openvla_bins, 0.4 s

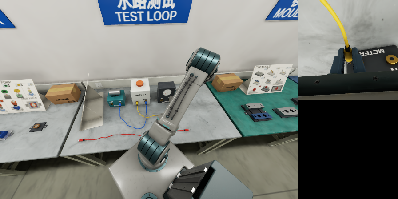R 224 36 928, 1 34 94, -100 -1 2, 14. Base. Head -42 50. Camera 805, 0 -64 -77

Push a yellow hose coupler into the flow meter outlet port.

117 130 136 128 116 112 0 128 128 128 128 128
